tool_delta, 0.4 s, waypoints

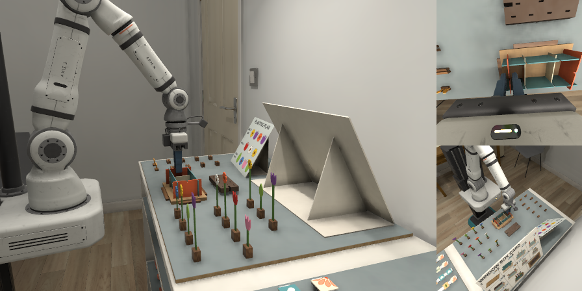R -135 290 1012, 0 100 0, 30 0 -95, 12. Camera 359, 0 21 98, 100 1 0

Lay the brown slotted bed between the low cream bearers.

R506504478500500500500
